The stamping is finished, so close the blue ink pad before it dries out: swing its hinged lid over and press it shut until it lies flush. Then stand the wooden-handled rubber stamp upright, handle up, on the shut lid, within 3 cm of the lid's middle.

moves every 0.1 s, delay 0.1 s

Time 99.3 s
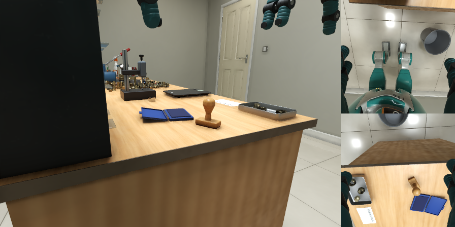C515 R555484331500600500409500459126t500425646i512574647m488574647e618445295 L478489296500600499591500541126t500575645i512426647m488426647e409448276

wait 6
Re501503502
hold
hold
hold
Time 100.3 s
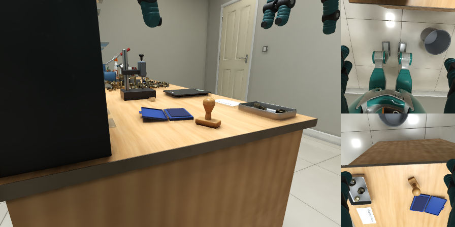C515 R555484331500600500409500459126t500425646i512574647m488574647e618446295 L478488296500600499591500541126t500575645i512426647m488426647e409448276

Re501503503
hold
hold
hold
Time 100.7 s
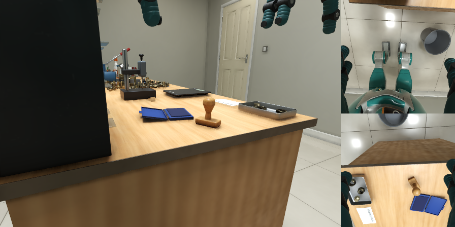C515 R555483331500600500409500459126t500425646i512574647m488574647e618446295 L478488296500600499591500541126t500575645i512426647m488426647e409448276

Re501503503
hold
R499500500
Re500503504
